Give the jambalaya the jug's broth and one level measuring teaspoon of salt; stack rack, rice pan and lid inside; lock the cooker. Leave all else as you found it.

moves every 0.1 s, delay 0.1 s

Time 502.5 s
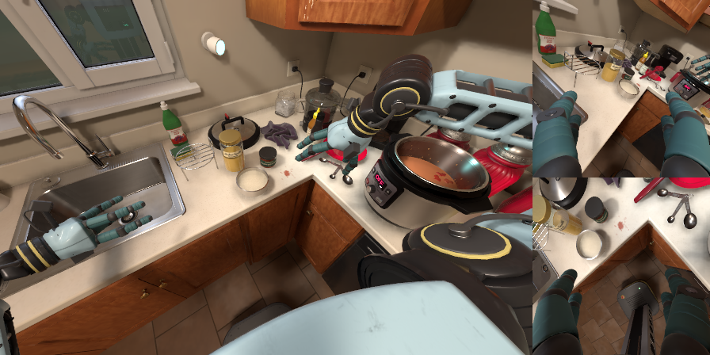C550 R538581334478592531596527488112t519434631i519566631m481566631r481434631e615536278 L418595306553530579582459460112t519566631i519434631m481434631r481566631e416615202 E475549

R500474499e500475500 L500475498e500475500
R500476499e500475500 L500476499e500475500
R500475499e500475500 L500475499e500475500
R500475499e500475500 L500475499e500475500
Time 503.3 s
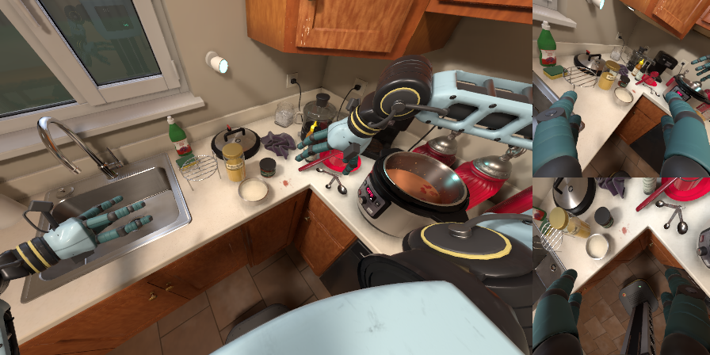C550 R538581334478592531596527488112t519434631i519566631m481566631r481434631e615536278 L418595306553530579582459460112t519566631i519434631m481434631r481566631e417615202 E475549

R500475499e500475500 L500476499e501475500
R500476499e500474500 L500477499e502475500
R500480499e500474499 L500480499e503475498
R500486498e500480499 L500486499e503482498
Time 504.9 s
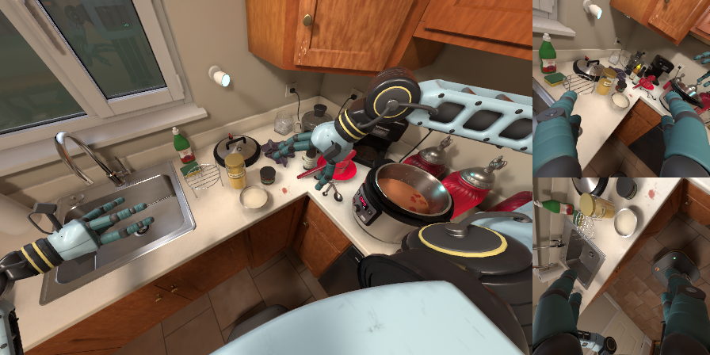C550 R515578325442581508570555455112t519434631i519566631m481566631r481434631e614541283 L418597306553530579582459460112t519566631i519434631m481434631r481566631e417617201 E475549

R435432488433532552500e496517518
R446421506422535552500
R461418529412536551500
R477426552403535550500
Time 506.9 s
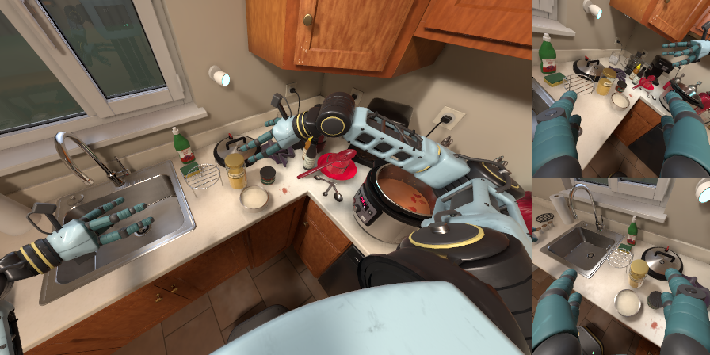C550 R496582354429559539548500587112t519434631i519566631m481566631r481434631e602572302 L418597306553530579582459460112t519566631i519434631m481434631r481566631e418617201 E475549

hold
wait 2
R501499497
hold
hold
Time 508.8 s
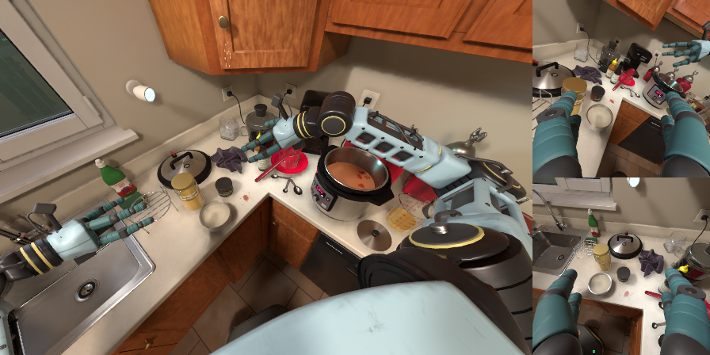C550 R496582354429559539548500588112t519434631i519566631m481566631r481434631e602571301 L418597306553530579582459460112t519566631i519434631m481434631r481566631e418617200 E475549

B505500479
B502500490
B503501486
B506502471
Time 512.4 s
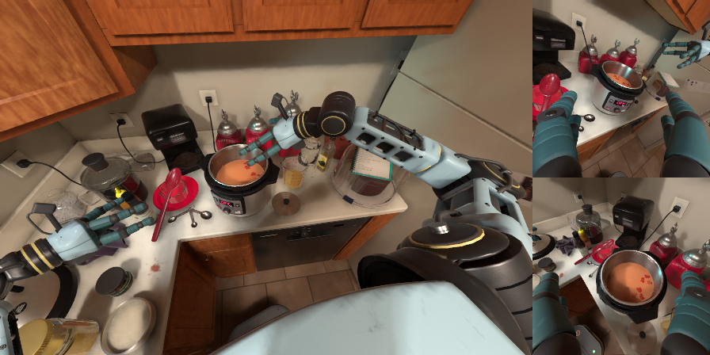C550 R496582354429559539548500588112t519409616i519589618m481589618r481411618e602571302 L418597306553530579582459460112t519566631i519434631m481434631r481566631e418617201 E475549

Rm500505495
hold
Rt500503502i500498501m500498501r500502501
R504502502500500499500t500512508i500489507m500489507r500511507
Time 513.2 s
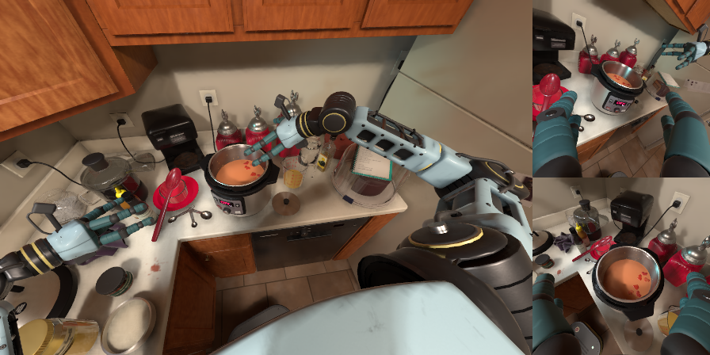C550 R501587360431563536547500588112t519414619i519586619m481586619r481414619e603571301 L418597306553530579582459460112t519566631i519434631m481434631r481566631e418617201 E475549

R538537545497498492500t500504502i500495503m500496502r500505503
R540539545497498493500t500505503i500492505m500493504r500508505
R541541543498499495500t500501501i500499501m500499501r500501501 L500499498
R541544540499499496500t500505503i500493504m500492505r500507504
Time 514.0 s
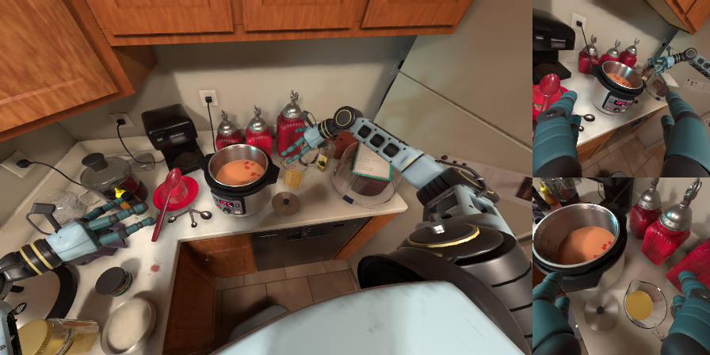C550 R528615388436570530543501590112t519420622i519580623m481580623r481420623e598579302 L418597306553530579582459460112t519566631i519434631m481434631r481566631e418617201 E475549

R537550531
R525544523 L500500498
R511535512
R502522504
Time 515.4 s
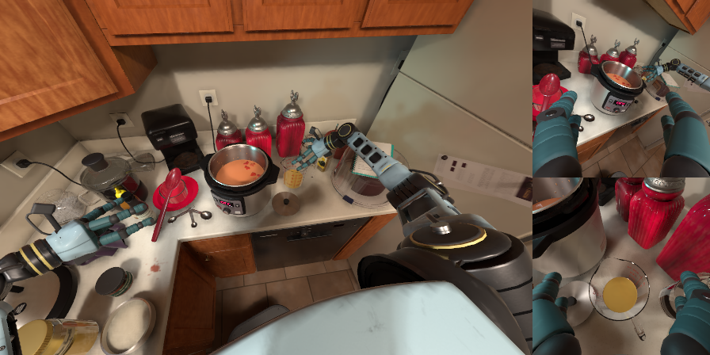C550 R540636399436571531544500590112t519419622i519581622m481581622r481419622e587587307 L418597305553530579582459460112t519566631i519434631m481434631r481566631e418617200 E475549

L499500498
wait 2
R499502497500502501500
R498506496501504501500
R497516496501505501500
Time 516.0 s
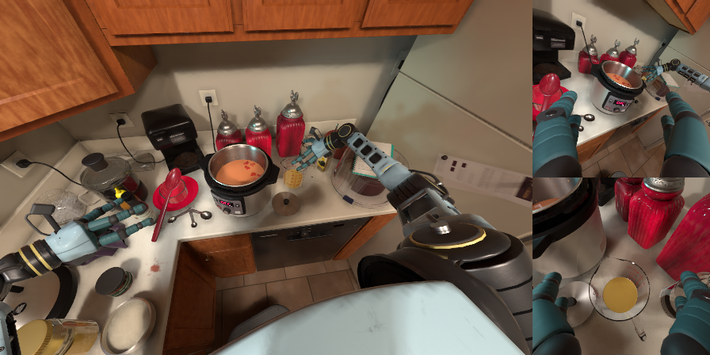C550 R540637399436570532545500589112t519419622i519581622m481581622r481419622e587587306 L418597305553530579582459460112t519566631i519434631m481434631r481566631e418617200 E475549

R495525497501505501500
R493532499
R491534501500502501500
R492530502
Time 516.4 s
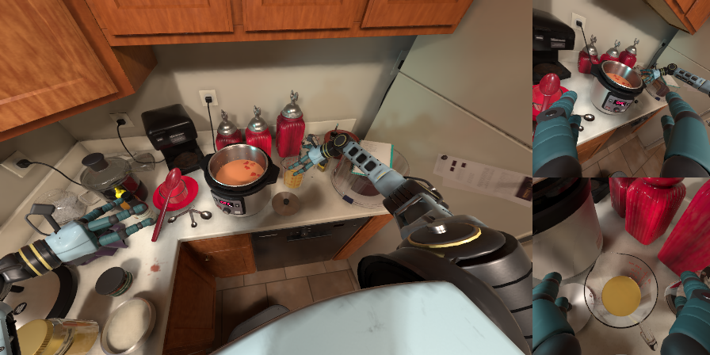C550 R537648399437569536549500587112t519419622i519581622m481581622r481419622e584592305 L418597305553530579582459460112t519566631i519434631m481434631r481566631e418617201 E475549

R493525501
R496516500
R498510500
R499504499
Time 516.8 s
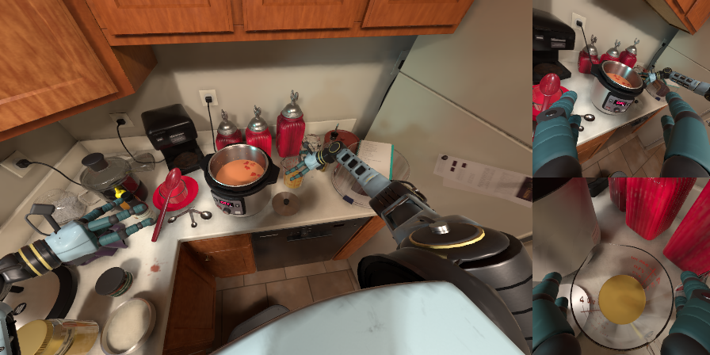C550 R536655400437569536550500587112t519419622i519581622m481581622r481419622e579594307 L418597305553530579582459460112t519566631i519434631m481434631r481566631e418617200 E475549

hold
hold
Rt500505503i500493505m500496503r500507505
Rt500511507i500487508m500490507r500513508
Rt500513508i500487508m500488508r500513508
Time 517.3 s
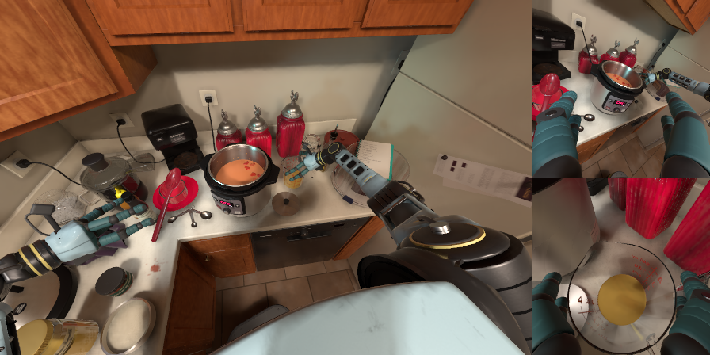C550 R536655400437569536550500587112t519421623i519578624m481580623r481422624e578595307 L418597305553530579582459460112t519566631i519434631m481434631r481566631e418617200 E475549

Rt500512507i500487506m500486507r500513506
Rt500512504i500497501m500485504r500512503
Rt500499499i500501499m500486502r500511501
Rm500495501r500511501
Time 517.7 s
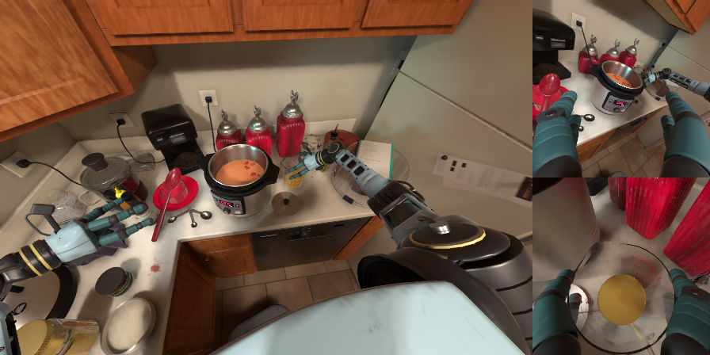C550 R536655400437569536550500587112t519433630i519570628m481566630r481436631e578595307 L418597305553530579582459460112t519566631i519434631m481434631r481566631e418617200 E475549

Rt500506503i500487505m500488505r500510504
Rt500518506i500473508m500476507r500522506
Rt500524506i500465508m500463506r500535505
Rt500521505m500463505r500537504
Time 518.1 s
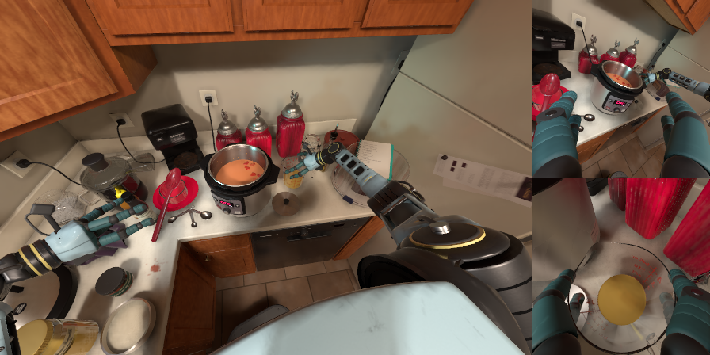C550 R536655400437569536550500587112t519434630i519568629m481564631r481438631e578595307 L418597305553530579582459460112t519566631i519434631m481434631r481566631e418617201 E475549

hold
Rm500465504r500535503
Rr500534503
hold
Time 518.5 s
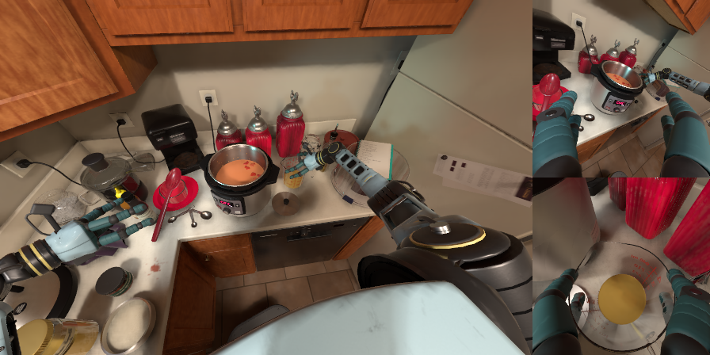C550 R536655400437569536550500587112t520435631i519568630m481563631r481439632e578594307 L418597305553530579582459460112t519566631i519434631m481434631r481566631e418617201 E475549

hold
hold
hold
R499496500
R499490500
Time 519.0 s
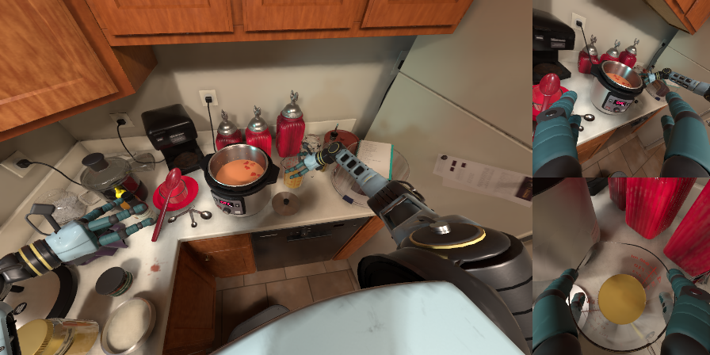C550 R536655400437569536550500587112t520435631i519568630m481563631r481439632e578594307 L418597305553530579582459460112t519566631i519434631m481434631r481566631e418617201 E475549

R499477502
R499465502
R497452502501499500500e516483504
R494446502501497500500
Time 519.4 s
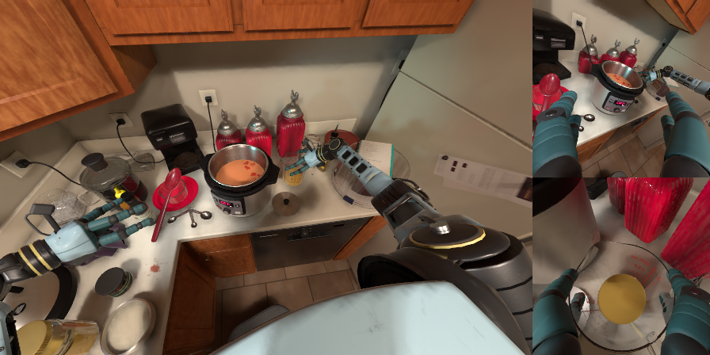C550 R535647400437569536550500587112t520435631i519568630m481563631r481439632e583591306 L418597305553530579582459460112t519566631i519434631m481434631r481566631e418617200 E475549

R491443503500494500500
R488443504500492500500
R485444505500491500500
R483445504500490500500
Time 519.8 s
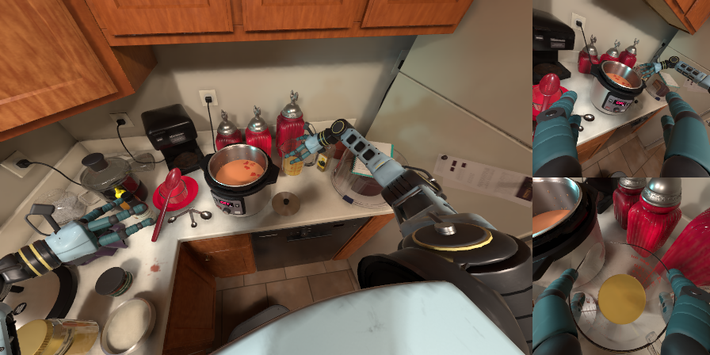C550 R532628403435569531544500590112t520435631i519568630m481563631r481439632e583585311 L418597305553530579582459460112t519566631i519434631m481434631r481566631e418617200 E475549

R482445502500489501500
R482445499500487501500
R481446496501487500500
R481447494501486500500
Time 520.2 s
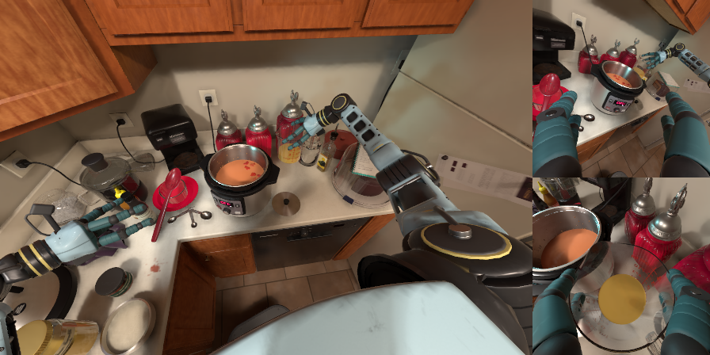C550 R527612403432569523533501594112t520435631i519568630m481563631r481439632e580580315 L418597305553530579582459460112t519566631i519434631m481434631r481566631e418617200 E475549

R479449491501486499500
R477451489501486498500
R472457485502488494500t498519504i501468506m501465504r501534503
R468464482504490490500
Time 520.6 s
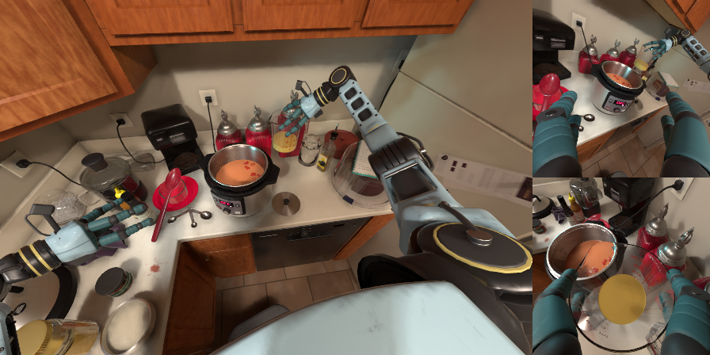C550 R518592401430570511514499599112t520435631i519568630m481563631r481439632e572570322 L418597305553530579582459460112t519566631i519434631m481434631r481566631e418617200 E475549

R465476479507493486500
R464486478509496483500i501468506m501465504r501534503e493492504
R466495479510498482500i501468506m501465504r501534503
R468500481510499481500t499519505i501468507m501465505r501534504
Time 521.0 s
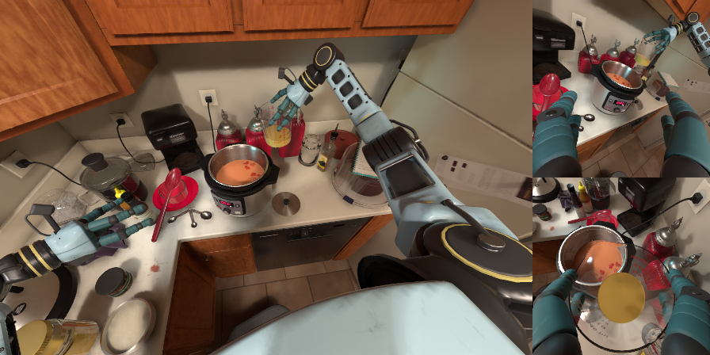C550 R508585395440579511506491599112t519435630i519568630m481563631r481439632e570568323 L418597305553530579582459460112t519566631i519434631m481434631r481566631e418617200 E475549

R472503484510500481500i501468506m501465504r501534503
R476506486510500480500i501468506m501465504r501534503
R482507489510500480500i501468506m501465504r501535504
R488508491510500480500i501468506m501465504r501535504
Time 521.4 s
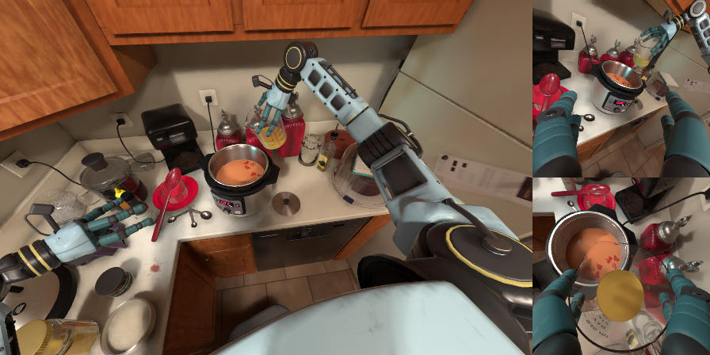C550 R497587390463590522501477597112t519435630i519567630m481563631r481439632e564566325 L418597305553530579582459460112t519566631i519434631m481434631r481566631e418617200 E475549

R492507494509500482500i501469506m501465504r501535504
R496506495508500484500 L501499498
R498504496506500488500
R499502497504500492500
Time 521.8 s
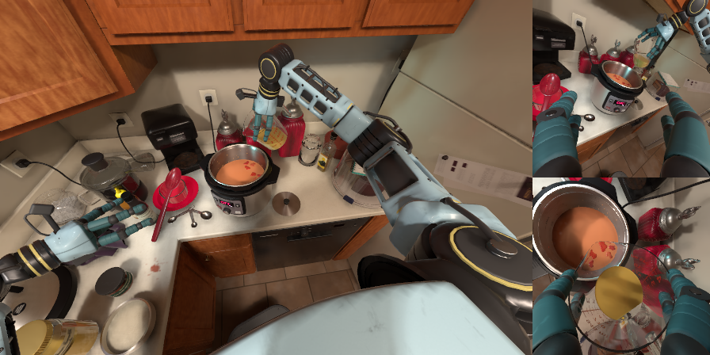C550 R495590389481593531496468595112t519435630i519567630m481563631r481438632e561565326 L418597305553530579582459460112t519566631i519434631m481434631r481566631e418617200 E475549

R500501498
hold
hold
R501498498501500499500
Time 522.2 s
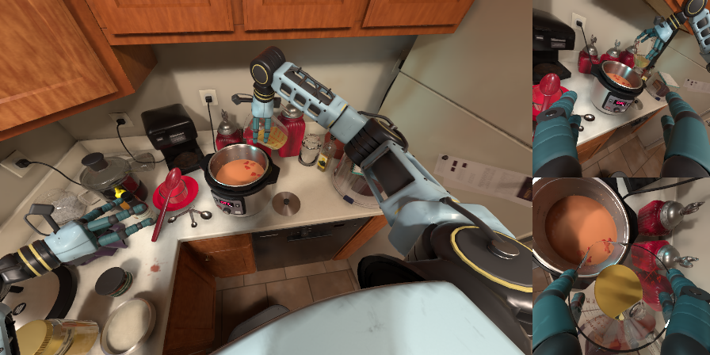C550 R495591389488593534494465594112t519435630i519567630m481563631r481438632e559565326 L418597305553530579582459460112t519566631i519434631m481434631r481566631e418617200 E475549

hold
hold
R499500498501499498500
R498501498502498496500
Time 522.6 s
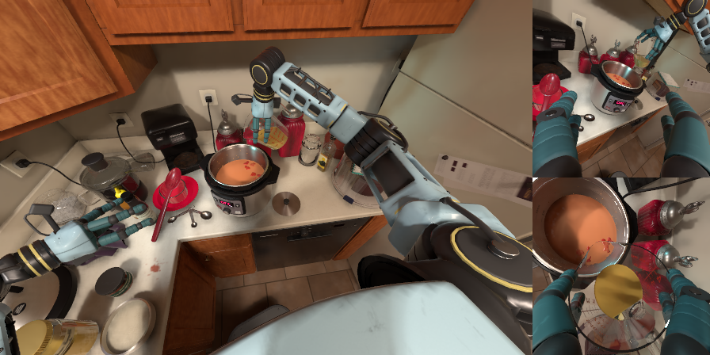C550 R495591389488593534493465593112t519435630i519567630m481563631r481438632e559565326 L418597305553530579582459460112t519566631i519434631m481434631r481566631e418617200 E475549

R495504498504497493500
R494505498505496490500
R493507498506496489500
R492508498507495488500
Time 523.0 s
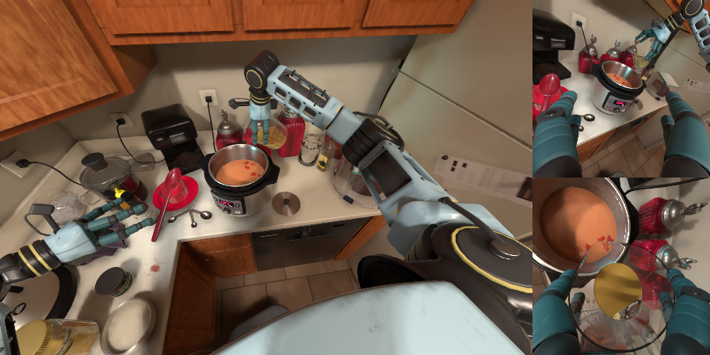C550 R493594389495592538486462591112t519435630i519567630m481563631r481438632e556564326 L418597305553530579582459460112t519566631i519434631m481434631r481566631e418617200 E475549

R493509498508495488500
R493509498508495488500
R494508497508496488500
R495508497508497488500
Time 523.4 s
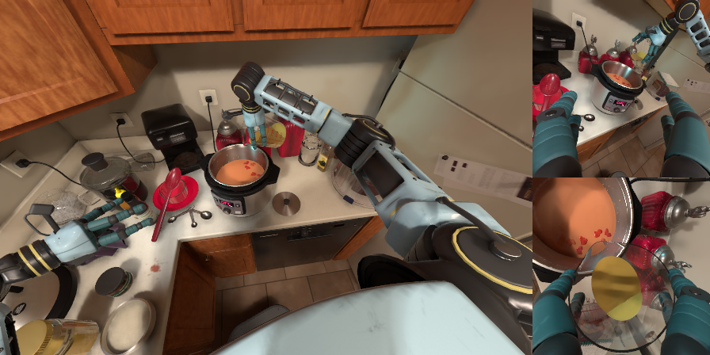C550 R490597389505589546475457587112t519435630i519567630m481563631r481438632e552565326 L418597305553530579582459460112t519566631i519434631m481434631r481566631e418617200 E475549

R495508496508498488500
R495507495508498488500
R494506494508499489500
R494505494508499489500
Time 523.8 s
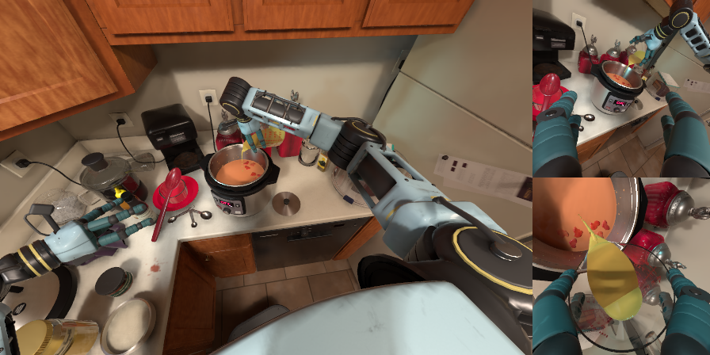C550 R489600389516583554466453582112t519435630i519567630m481563631r481438632e548566326 L418597305553530579582459460112t519566631i519434631m481434631r481566631e418617200 E475549

R494505494507500489500e483497499
R495504494507500489500
R494503494507500490500
R495502494507500490500
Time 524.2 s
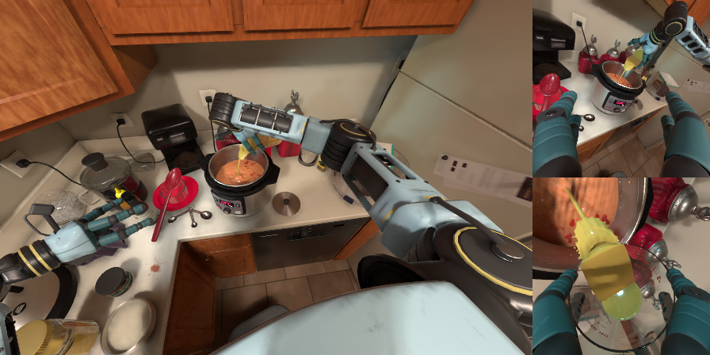C550 R487603387526575561460451577112t519435630i519567630m481563631r481438632e543565326 L418597305553530579582459460112t519566631i519434631m481434631r481566631e418617200 E475549

R494502494507500490500
R494502494507500490500
R494502494507500490500
R495502494507500490500
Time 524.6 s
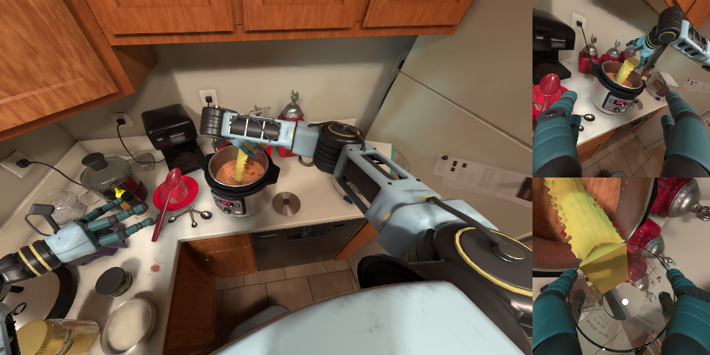C550 R484604386535566567454450573112t519435630i519567630m481563631r481438632e538566325 L418597305553530579582459460112t519566631i519434631m481434631r481566631e418617200 E475549

R495502494507500490500
R495502494508500489500
R495502494508500489500
R496502495508500489500
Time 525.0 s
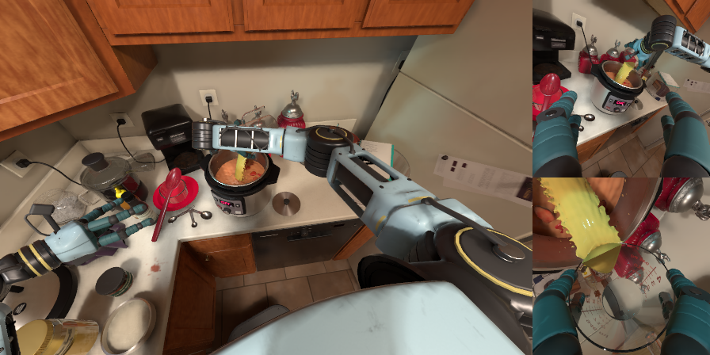C550 R482604385543555572447450569112t519435630i519567630m481563631r481438632e532567323 L418597305553530579582459460112t519566631i519434631m481434631r481566631e418617200 E475549

R496502495507500489500
R496502495507500490500
R498501496506500492500
R499501497505500494500
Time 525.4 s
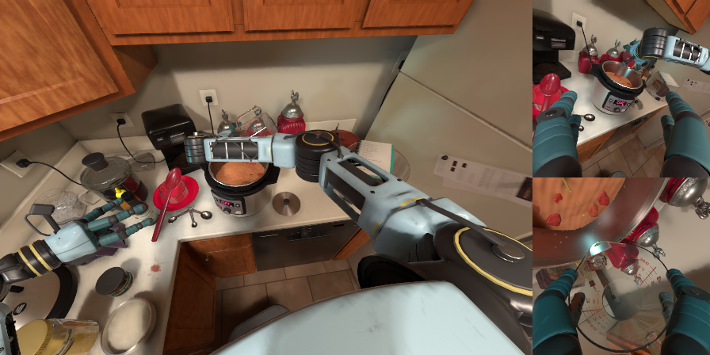C550 R481605384548544576442452565112t519435630i519567630m481563631r481438632e527568321 L418597305553530579582459460112t519566631i519434631m481434631r481566631e418617200 E475549

hold
hold
hold
R502499499
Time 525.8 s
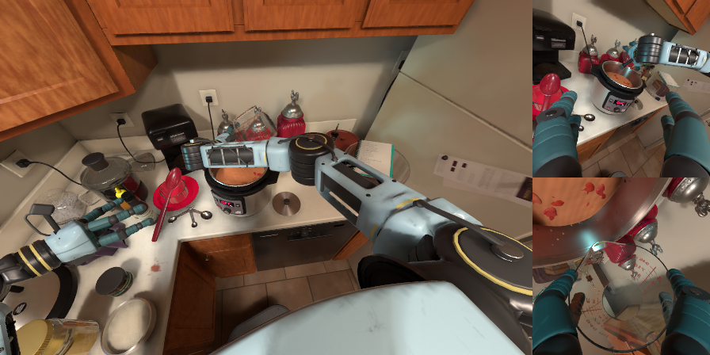C550 R480605383551538577439452563112t519435630i519567630m481563631r481438632e525569320 L418597305553530579582459460112t519566631i519434631m481434631r481566631e418617200 E475549

hold
hold
hold
hold
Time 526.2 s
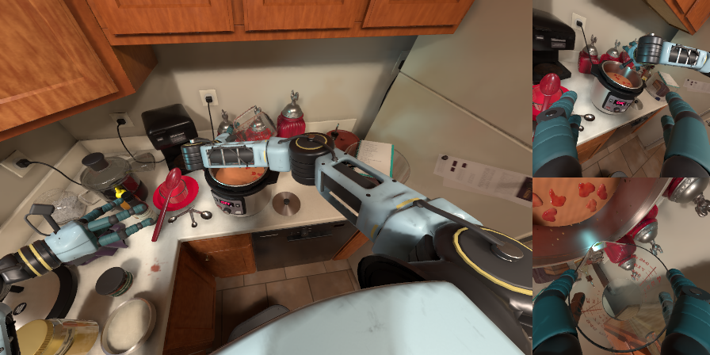C550 R480605383551538577439452563112t519435630i519567630m481563631r481438632e525569320 L418597305553530579582459460112t519566631i519434631m481434631r481566631e418617200 E475549

hold
hold
hold
hold
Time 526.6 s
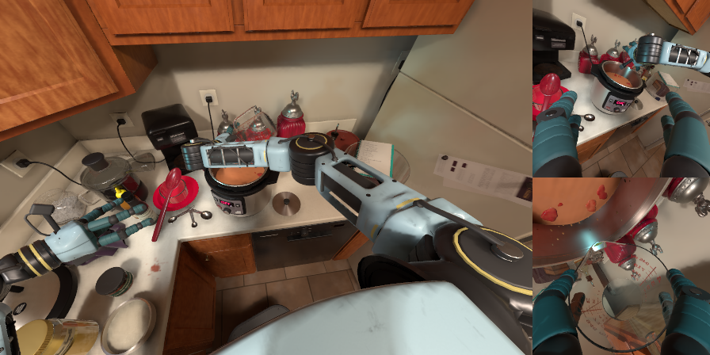C550 R480605383551538577439452563112t519435630i519567630m481563631r481438632e525569320 L418597305553530579582459460112t519566631i519434631m481434631r481566631e418617200 E475549

hold
hold
hold
hold
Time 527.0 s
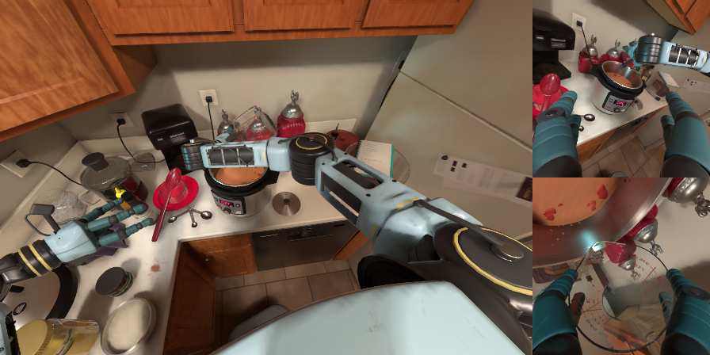C550 R480605383551538577439452563112t519435630i519567630m481563631r481438632e525569320 L418597305553530579582459460112t519566631i519434631m481434631r481566631e418617200 E475549

hold
hold
hold
hold
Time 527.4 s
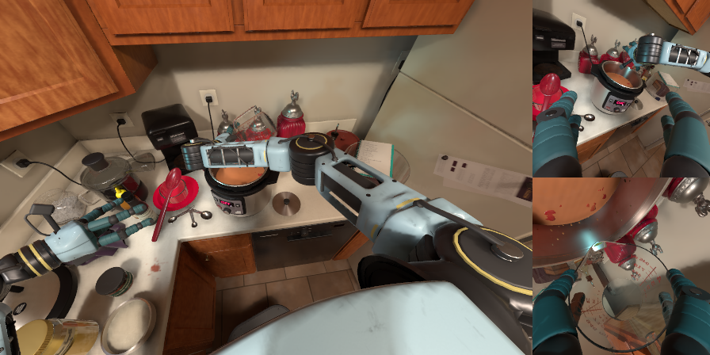C550 R480605383551538577439452563112t519435630i519567630m481563631r481438632e525569320 L418597305553530579582459460112t519566631i519434631m481434631r481566631e418617200 E475549

hold
R503499499
hold
hold
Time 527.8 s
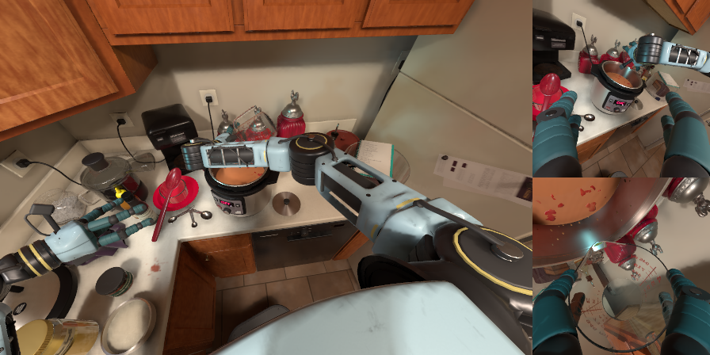C550 R481605383551538577439452563112t519435630i519567630m481563631r481438632e526569321 L418597305553530579582459460112t519566631i519434631m481434631r481566631e418617200 E475549

hold
hold
hold
hold
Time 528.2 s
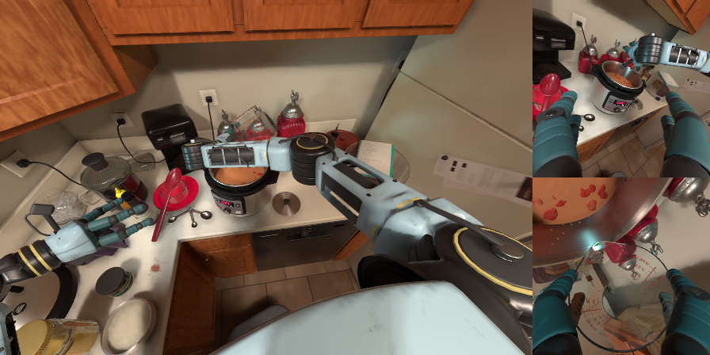C550 R481605383551538577439452563112t519435630i519567630m481563631r481438632e526569321 L418597305553530579582459460112t519566631i519434631m481434631r481566631e418617200 E475549

hold
hold
hold
R503499499498502503500 Lt500488500i500512500m500512500r500488500
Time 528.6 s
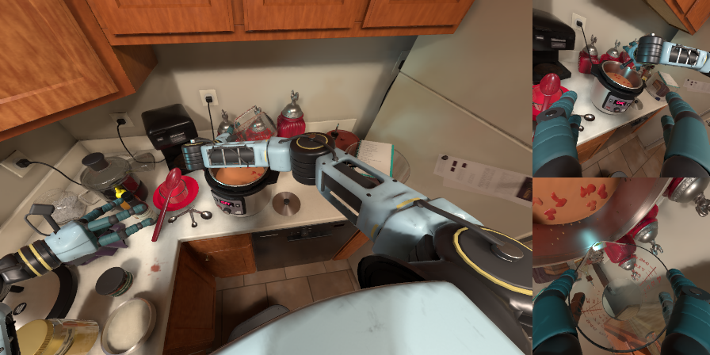C550 R481605383551538577439452563112t519435630i519567630m481563631r481438632e526569321 L418597305553530579582459460112t519566631i519434631m481434631r481566631e418617200 E475549

R505498499495504507500
R509496499491508514500 Lt500489500i500511500m500511500r500489500
R514493500488511521500 Lt500489499i500510499m500510499r500490499
R518490502486512527500e526493510 Lt500489500i500511500m500511500r500489500
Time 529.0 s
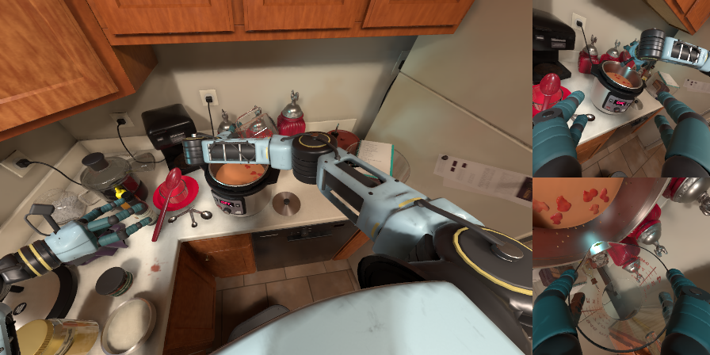C550 R482605383550549571449451570112t519435630i519567630m481563631r481438632e529568322 L418597305553530579582459460092t519554631i519446631m481446631r481555631e419617200 E475549

R520487503485511530500e533493511 Lt500489500i500511500m500511500r500489500
R521483504485509532500e539493511 Lt500488500i500512500m500512500r500488500
R521479505485507533500 Lt500488500i500512500m500512500r500488500
R521476506486505534500 Lt500488500i500511500m500511500r500489500
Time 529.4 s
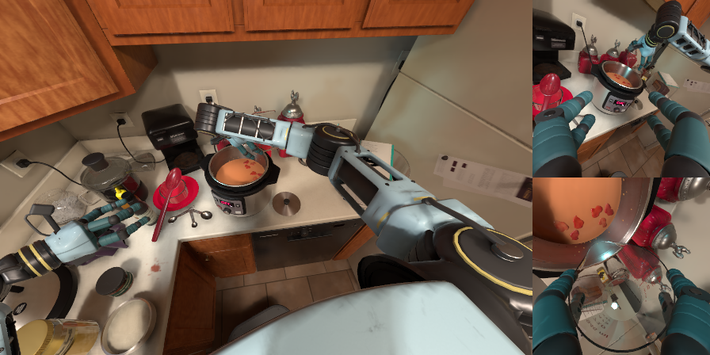C550 R488601384535577554477451584112t519435630i519567630m481563631r481439632e542566326 L418597305553530579582459460065t519540631i519458631m481458631r481542631e418617200 E475549

R522475508486503534500 Lt500495500i500510500m500510500r500490500
R526477513487503534500 Lt500496500i500505500m500505500r500495500
R531481519488503534500 Lt500499500i500501500m500501500r500499500
R537488525489505532500 Lt500494499i500506499m500506499r500494499
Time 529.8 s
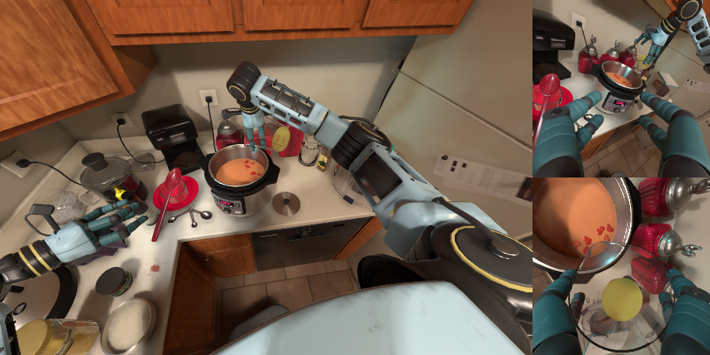C550 R495594387501592538500462592112t519435630i519567630m481563631r481439632e558567326 L418597305553530579582459460047t519531631i519468631m481468631r481532631e418617200 E475549

R542497529490508531500 Lt500499500i500501500m500501500r500499500
R544511528492511528500 Lt500496499i500507499m500507499r500493499
R545525524494512526500e537516486 Lt500502500i500499500m500499500r500501500
R543539518496514523500 Li500499500m500499500r500501500
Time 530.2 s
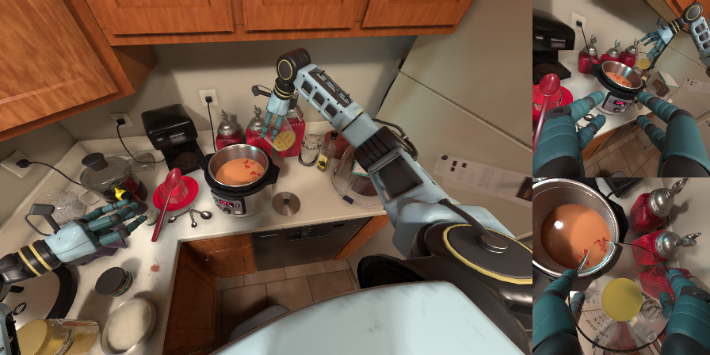C550 R508595397470591529521477595112t519435630i519567630m481563631r481439632e570571322 L418597305553530579582459460040t519528631i519471631m481471631r481529631e418617200 E475549

R541548512497514520500 Li500498500m500498500r500502500
R537555505498514518500
R534559501499514516500
R531561497500514515500
